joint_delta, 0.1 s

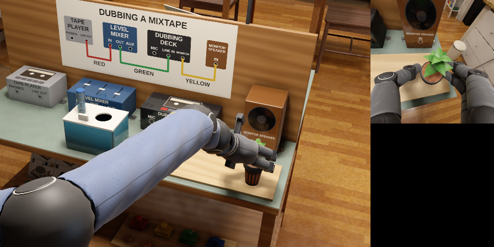R joints 127 48 -132 90 -32 0 -161, 1048 -387 88, 74 19 -65, 38 -91 16, 51, tips 0 -37 177, 15 36 179, -15 37 179. Torso joints 425. Base. Camera 271 -1103 841, 51 68 -53, 81 -58 4

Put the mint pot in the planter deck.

R500500500500500500500496t500504498i500498498m500496498 B500500500
